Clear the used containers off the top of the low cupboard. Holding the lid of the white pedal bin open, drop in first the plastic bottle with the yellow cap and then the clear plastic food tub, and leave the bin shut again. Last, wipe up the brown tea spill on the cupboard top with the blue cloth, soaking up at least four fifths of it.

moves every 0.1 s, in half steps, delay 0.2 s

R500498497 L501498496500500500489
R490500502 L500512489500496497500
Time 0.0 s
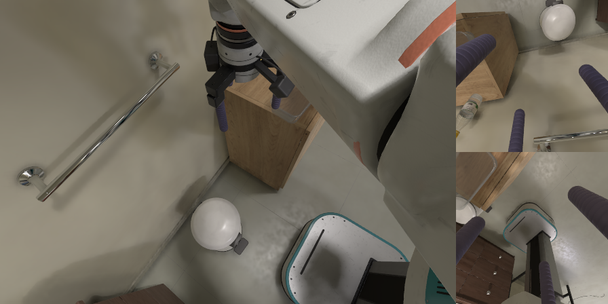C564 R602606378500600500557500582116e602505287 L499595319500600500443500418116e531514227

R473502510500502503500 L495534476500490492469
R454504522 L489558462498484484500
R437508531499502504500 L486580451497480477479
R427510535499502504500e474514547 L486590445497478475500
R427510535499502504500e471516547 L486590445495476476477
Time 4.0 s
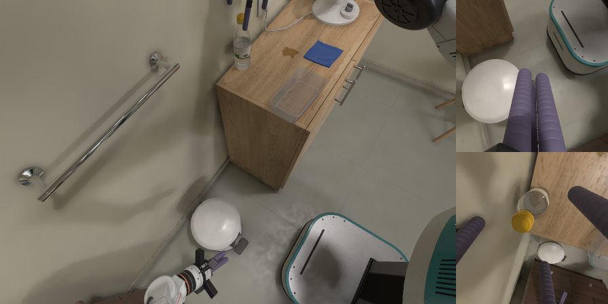C564 R504618431485598515590507543116e570551340 L479719250558570542566489426009e475588189

hold
hold
hold
hold
R501506490
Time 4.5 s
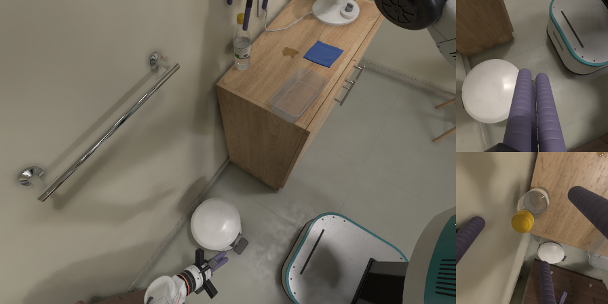C564 R504618431485598515590507543116e570551340 L479719250558570542566489426009e475588189

R500516483
R497534489
R496552501
R495564509
R495564511
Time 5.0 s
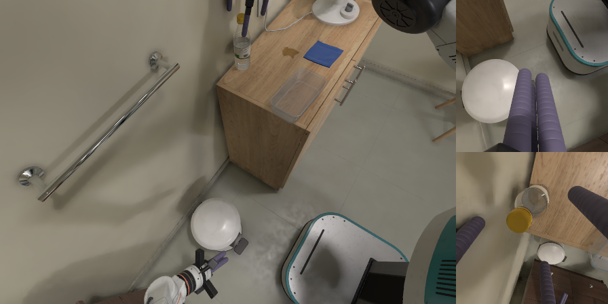C564 R503624429485598515590507543116e568551338 L479719250558570542566489426009e475588189

R496562510
R495558509
R494546506
R497534503
R501518501
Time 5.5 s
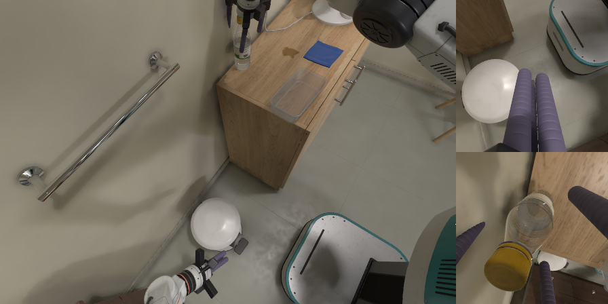C564 R500642432486598515590507543116e566562342 L479719250558570542566489426009e475588189

hold
hold
hold
hold
hold
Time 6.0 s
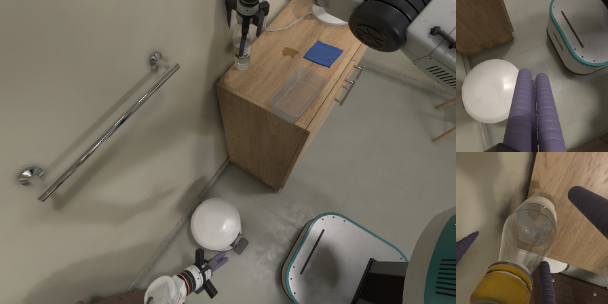C564 R500645432485598515590507543116e566565344 L479719250558570542566489426009e475588189

hold
hold
hold
hold
hold
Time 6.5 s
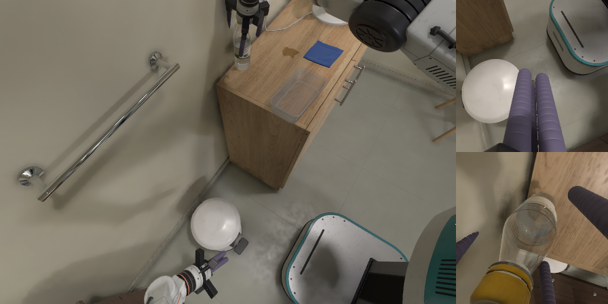C564 R499645432485598515590507543116e566565343 L479719250558570542566489426009e475588189

hold
hold
R503498497500500500460
R503498497500500500460
R504500499500500500460
